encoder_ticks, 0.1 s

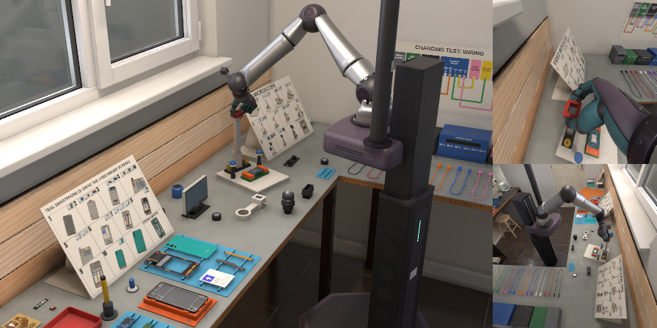R joints 7 55 39 91 90 -73 -3, 643 50 267, 53 -1 -85, -4 -100 -2, 35, tips 15 21 124, 24 71 126, 6 71 126, -11 43 56, -22 42 51. Torso joints 808. Base. Camera -903 1639 1053, 62 -66 -42, -73 -68 -1
2130,2676,2495,3082,3069,1220,2011,35,15,21,124,24,71,126,6,71,126,-11,43,56,-22,42,51,808,0,0,2048

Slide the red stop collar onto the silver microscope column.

2127,2683,2491,3083,3065,1221,2018,20,15,34,122,23,63,124,6,64,124,-11,43,55,-21,41,51,808,0,0,2048
